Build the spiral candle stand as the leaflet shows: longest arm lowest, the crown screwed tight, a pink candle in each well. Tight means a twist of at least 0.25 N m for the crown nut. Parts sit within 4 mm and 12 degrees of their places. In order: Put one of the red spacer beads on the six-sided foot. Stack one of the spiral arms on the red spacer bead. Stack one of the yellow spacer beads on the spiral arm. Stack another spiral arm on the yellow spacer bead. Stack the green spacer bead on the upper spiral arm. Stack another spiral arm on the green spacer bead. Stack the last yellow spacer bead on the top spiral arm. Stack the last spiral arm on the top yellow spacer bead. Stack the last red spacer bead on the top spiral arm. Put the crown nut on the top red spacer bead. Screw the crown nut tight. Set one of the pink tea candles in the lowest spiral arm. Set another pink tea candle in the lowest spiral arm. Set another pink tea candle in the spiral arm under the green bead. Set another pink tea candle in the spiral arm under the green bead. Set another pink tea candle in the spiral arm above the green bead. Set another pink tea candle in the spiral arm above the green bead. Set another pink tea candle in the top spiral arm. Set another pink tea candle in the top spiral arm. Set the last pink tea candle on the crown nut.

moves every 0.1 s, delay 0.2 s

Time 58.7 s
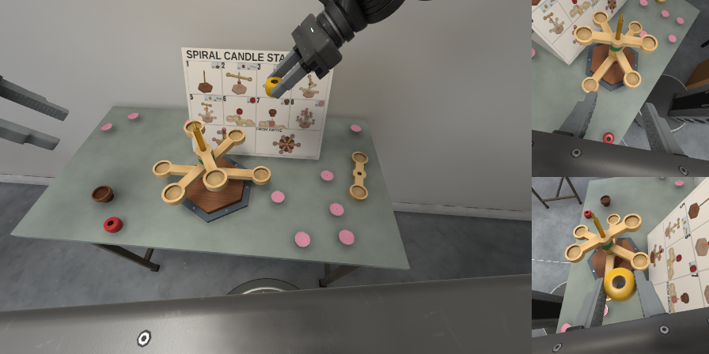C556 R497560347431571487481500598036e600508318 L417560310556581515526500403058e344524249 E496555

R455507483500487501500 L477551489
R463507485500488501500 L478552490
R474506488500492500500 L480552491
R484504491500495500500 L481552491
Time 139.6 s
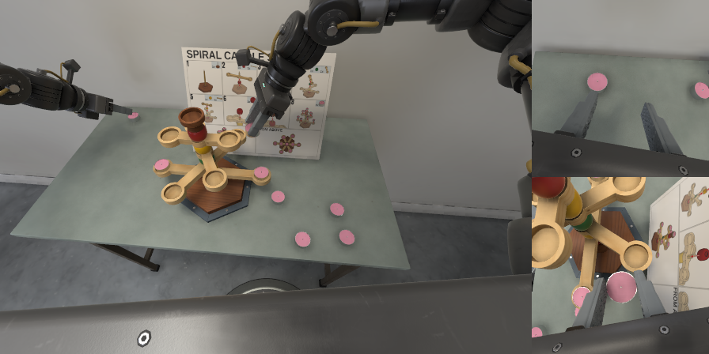C556 R489590350451587491482500598036e580518329 L377611398515573567598500478056e360543292 E496555

L494512514503491500500
L499508506502495500500
L500502502
hold
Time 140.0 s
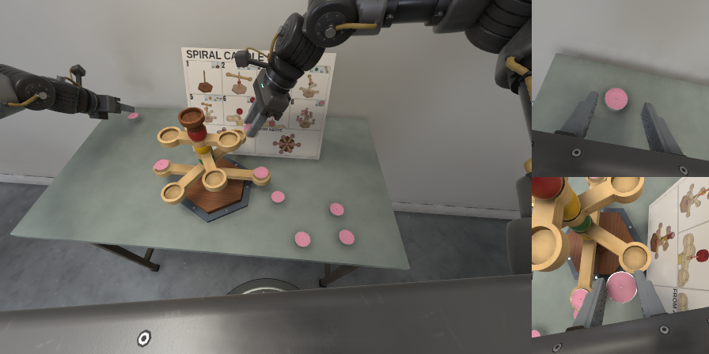C556 R489590351451587491482500598036e580518329 L374616405506571570600499491056e363547296 E496555

hold
hold
R496501502
R490503504
R483506506
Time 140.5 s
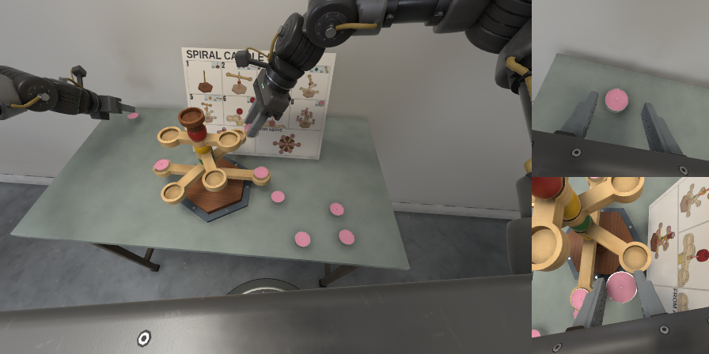C556 R488590351451587491482500598036e579518330 L374616405506571571600500492056e363547296 E496555

R479508508 L500501500
R478510509 L500505503
R481510508 L500511507
R489509504 L501518512
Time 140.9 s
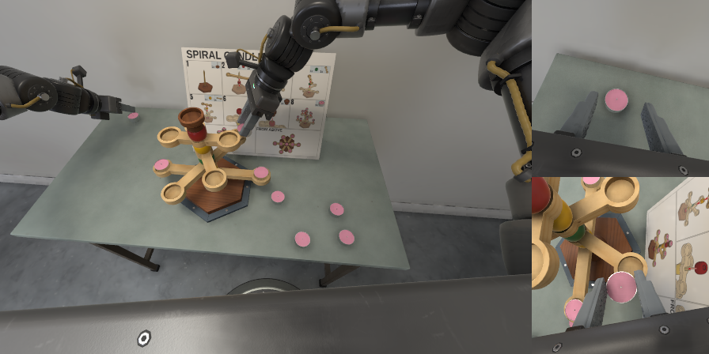C556 R482593354451587491482500598036e571520332 L374617405506570571600500492056e364548297 E496555

R496509501 L501521514
R500509500 L501520512
R501507500 L501514509
R500504500 L501507505
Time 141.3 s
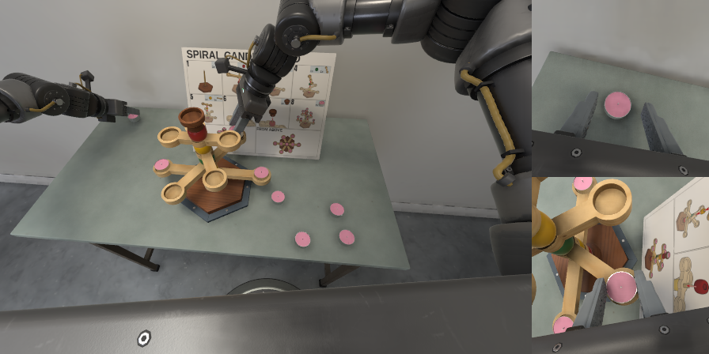C556 R477598355451587491482500598036e567523332 L374625410506571570600500492056e369554302 E496555

R500501500 L500502501
hold
R501500499500500500520 L500500500500500501460
L500500500500500501460
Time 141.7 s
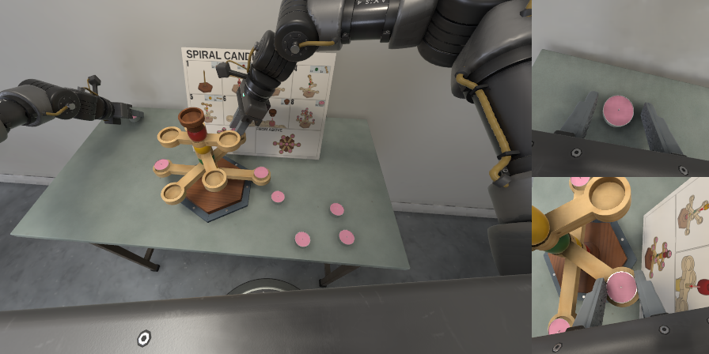C556 R477599355451587491482500598036e567524333 L374627411506571571600500492056e370555303 E496555

R500500500 L500500500500500500460
L500499499500500500460
L500499500500500500461
hold
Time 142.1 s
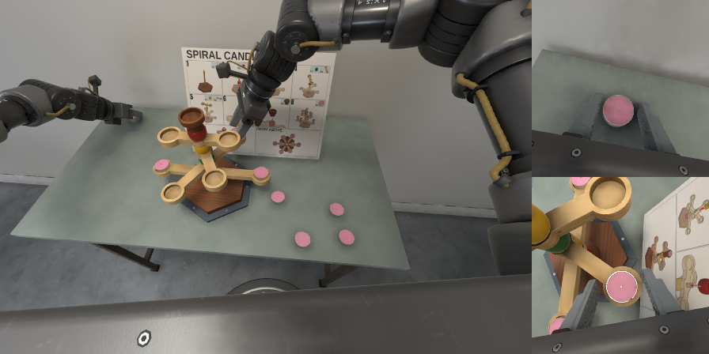C556 R477599355451587491482500598056e567524333 L374627411506571571600500492037e370555303 E496555

hold
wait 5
R504493500 L501493498
R509486499 L502486495500501500500
R518480493 L505478487500505500500
